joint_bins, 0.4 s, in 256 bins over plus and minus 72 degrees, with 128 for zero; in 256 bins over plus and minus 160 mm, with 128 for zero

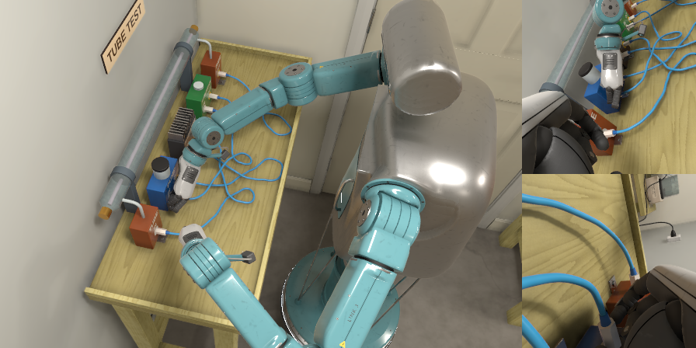R joints 73 -5 -82 48 85 -36 -72, 584 145 30, 53 13 -84, -24 97 0, 15, tips 18 25 107, 17 68 107, 6 43 73. L joints 19 67 4 118 88 -80 -18, 414 342 177, 0 0 -100, -69 72 0, 15, tips 17 -26 107, 17 -69 107, 6 -43 74. Torso joints 329. Base. Camera 195 726 1108, 14 -56 -81, -95 -31 5

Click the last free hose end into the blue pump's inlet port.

132 131 122 136 128 129 137 39 128 128 128 128 128 128 128 128 128 128 128 128 128 128 128 128 41 128 128 128 128 128 128 128 128 128 127 128 128 128
